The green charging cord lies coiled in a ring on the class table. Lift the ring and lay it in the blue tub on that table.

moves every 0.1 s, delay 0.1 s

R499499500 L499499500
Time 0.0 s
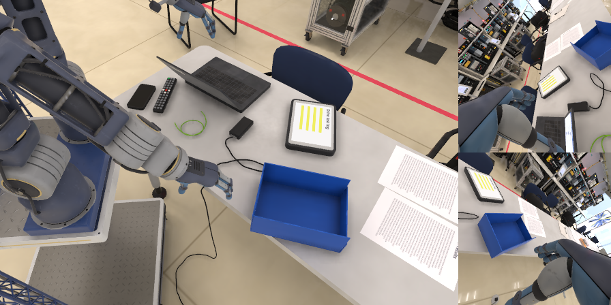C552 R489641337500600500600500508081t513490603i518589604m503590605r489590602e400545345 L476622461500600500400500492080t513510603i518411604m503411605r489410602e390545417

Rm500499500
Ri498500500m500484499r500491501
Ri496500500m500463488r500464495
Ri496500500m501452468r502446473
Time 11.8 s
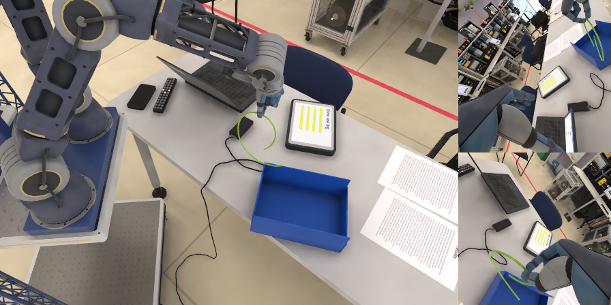C552 R525637391485597481549524584000t513532604i514546605m505538553r492536547e442564377 L476622461500600500400500492080t513510603i518411604m503411605r489410602e390544417

R538503462496510502500
R537512464496510501500e535531492
R534521466496510501500
R528532472496508501500
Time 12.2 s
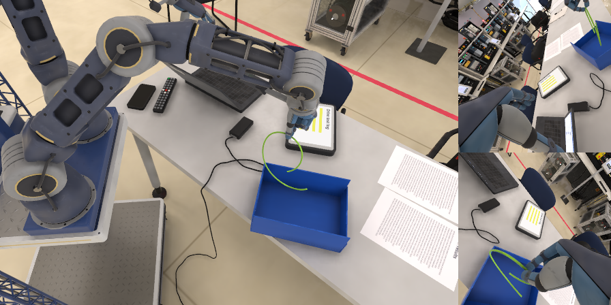C552 R542641375479595477560531573000t513532604i514546605m505538553r492536547e457576374 L476622461500600500400500492080t513510603i518411604m503411605r489410602e390544417

R522541478497505500500
R514548486499503500500
R507552491
R502554496e512524503
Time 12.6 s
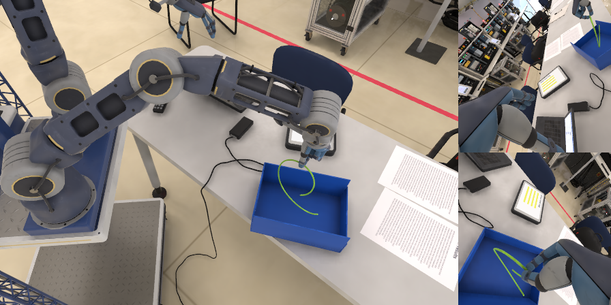C552 R551663366476594476565534568000t513532604i514546605m505538553r492536547e470592370 L476622461500600500400500492080t513510603i518411604m503411605r489410602e390544417

R500554499
R499553500
R498552500
R497547500
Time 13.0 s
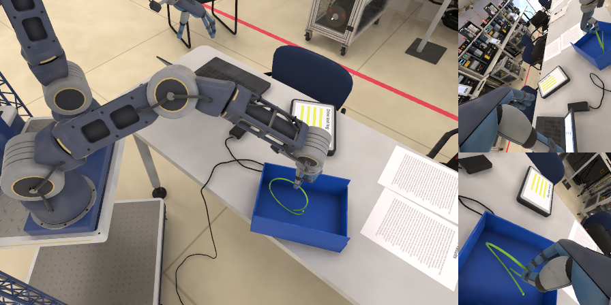C552 R552684366476594476565534568000t513532604i514546605m505538553r492536547e474600371 L476622461500600500400500492080t513510603i518411604m503411605r489410602e390545417

R495540498
R492533498e504514503
R489530498
R487528497
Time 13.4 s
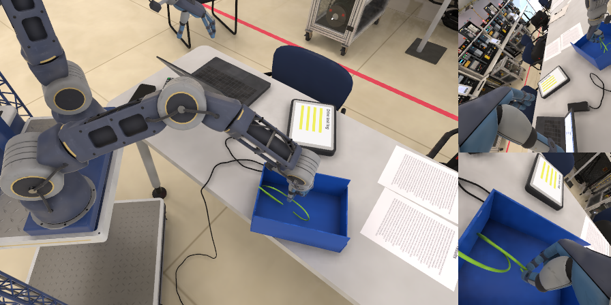C552 R549702365476594476565534568000t513532604i514546605m505538553r492536547e477608371 L476622461500600500400500492080t513510603i518411604m503411605r489410602e390544417

R485526495
R482524496
R482522495
R486516496
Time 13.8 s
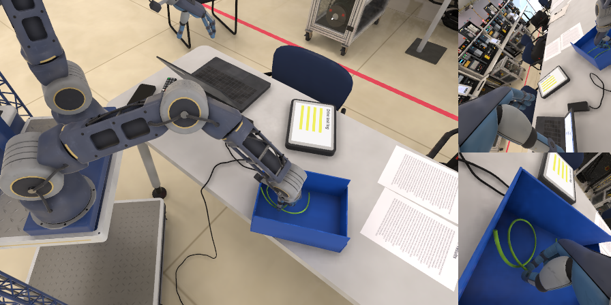C552 R542714364476594476565534568000t513532604i514546605m505538553r492536547e477610370 L476622461500600500400500492080t513510603i518411604m503411605r489410602e390544417

R490510497
R494504499
hold
hold
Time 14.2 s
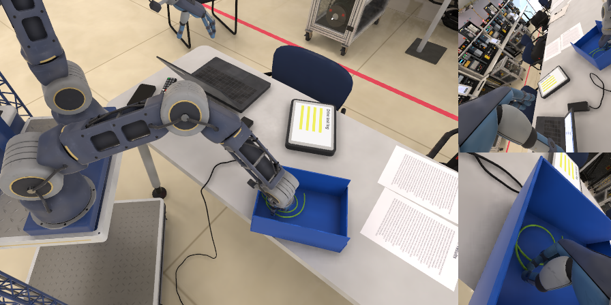C552 R539718362476594476565534568000t513532604i514546605m505538553r492536547e478610369 L476622461500600500400500492080t513510603i518411604m503411605r489410602e390544417

hold
Rt500505498i500495498m500500502r500499502
Rt500499500i499502500m500499505r500498505
Rt500494501i499507501m500497507
Rt500493501i499508501m500499507r500498506
Rr500499505
Rm500501503
